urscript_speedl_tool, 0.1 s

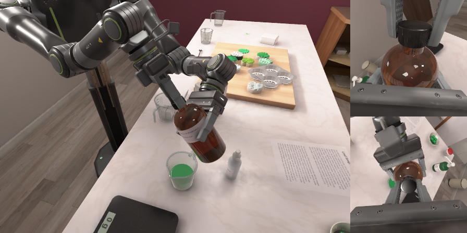R -4 293 379, 51 83 -22, 35 -44 -83, 34. L 31 375 345, -45 50 -74, -54 50 68, 85. Camera 613, -2 67 74, 100 3 0

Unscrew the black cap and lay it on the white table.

speedl(in_tool([-0.004, 0.001, -0.006, 0.01, 0.05, -2.03]), a=5) # right
rq_move(199) # right
speedl(in_tool([0.000, 0.000, 0.000, 0.00, 0.00, 0.00]), a=5) # left
rq_move(80) # left
